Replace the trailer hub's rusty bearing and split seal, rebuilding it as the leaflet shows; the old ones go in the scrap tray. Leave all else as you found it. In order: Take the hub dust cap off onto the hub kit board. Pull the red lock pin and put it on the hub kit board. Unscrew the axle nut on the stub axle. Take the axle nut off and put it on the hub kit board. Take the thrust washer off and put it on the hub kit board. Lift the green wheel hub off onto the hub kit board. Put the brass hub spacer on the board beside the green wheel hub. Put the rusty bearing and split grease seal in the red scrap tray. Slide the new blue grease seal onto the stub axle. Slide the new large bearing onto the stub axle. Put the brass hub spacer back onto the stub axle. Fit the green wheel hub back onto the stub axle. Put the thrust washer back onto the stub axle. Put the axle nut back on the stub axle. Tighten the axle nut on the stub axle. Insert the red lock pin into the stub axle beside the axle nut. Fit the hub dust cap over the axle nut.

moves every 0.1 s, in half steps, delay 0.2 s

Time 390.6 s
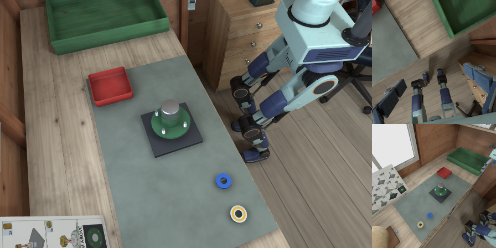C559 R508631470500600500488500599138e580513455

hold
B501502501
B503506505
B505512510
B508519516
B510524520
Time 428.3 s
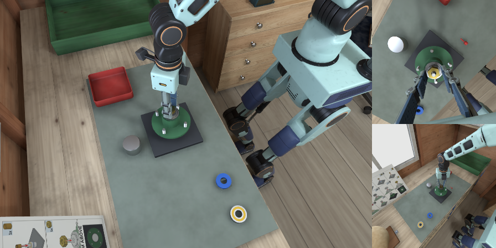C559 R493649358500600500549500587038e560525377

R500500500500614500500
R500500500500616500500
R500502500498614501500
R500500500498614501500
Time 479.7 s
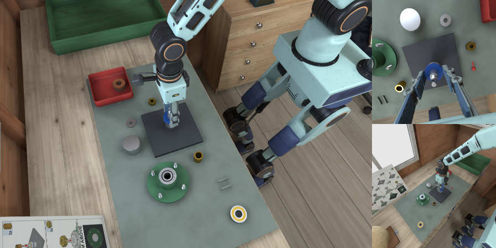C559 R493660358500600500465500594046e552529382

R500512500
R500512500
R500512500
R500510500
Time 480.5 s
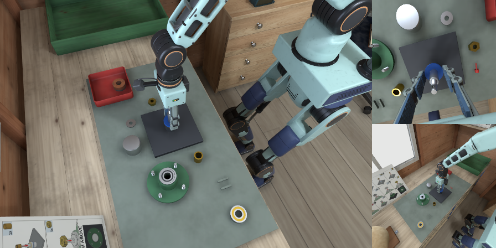C559 R493665358500600500465500594046e550531381

R500510500
R500508500
hold
hold
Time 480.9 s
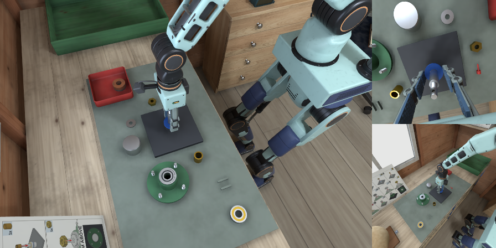C559 R493667358500600500465500594046e548532381

R500502500500500500516
hold
hold
hold
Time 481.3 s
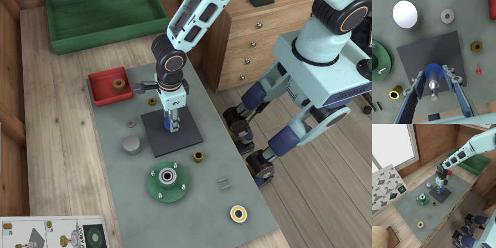C559 R493668358500600500465500594048e548533381

R500494500
R500472500
R500446500
R500422500
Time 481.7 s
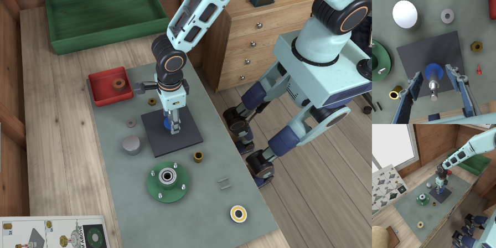C559 R493667358500600500465500594062e550531381

R500410500
R500414500
R503426498
R507442490
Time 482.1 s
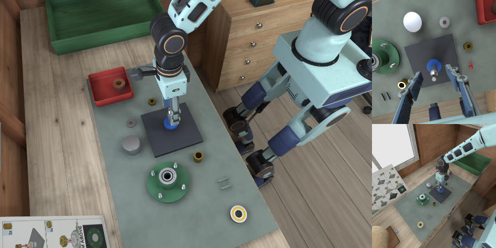C559 R493652358499600500465500594062e556525384

R515456476
R525480463
R535504450
R543516434
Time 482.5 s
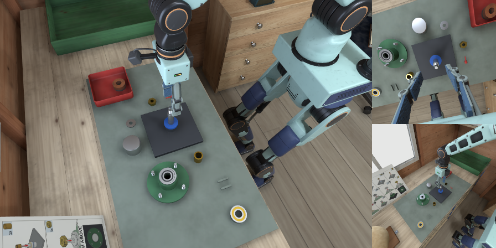C559 R496637354499600500465500594062e564520384

R550520424
R558522418
R558522418
R555522417499500498500
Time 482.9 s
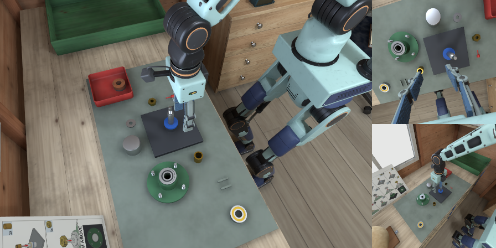C559 R506641340500600501465499594062e567520378

R557522416
R555522417
R555522420
R556522419
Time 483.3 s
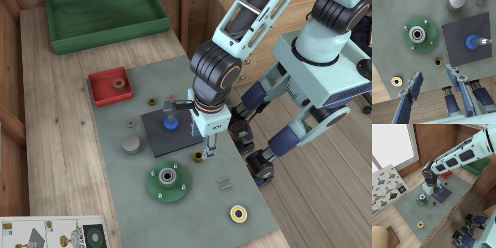C559 R518646321500600500465500594062e569523369

R555522417
R555522420
R553524421e506524458
R546530435
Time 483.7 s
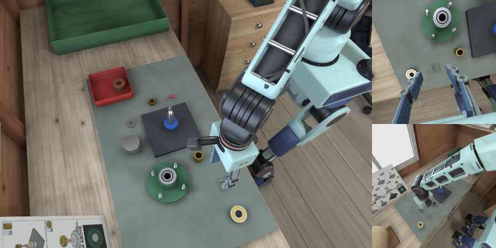C559 R531651304500600501465500594062e571527358

R537536446
R526540462
R518544474
R509548486
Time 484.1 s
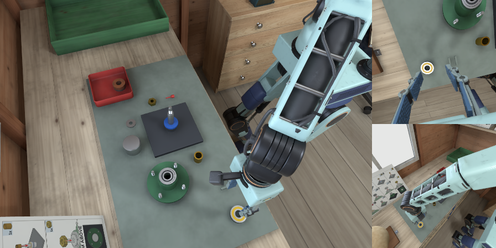C559 R539657291500600501465499594062e572532351

R506546491
R502540496
R500532500
R500518500
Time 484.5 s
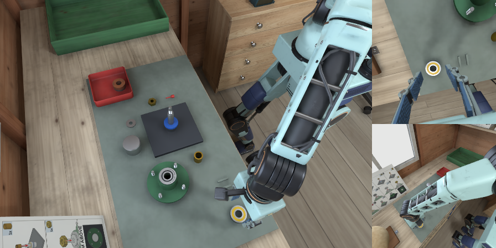C559 R542668287500600500465500594062e570539345

R500506500
hold
hold
R503512500
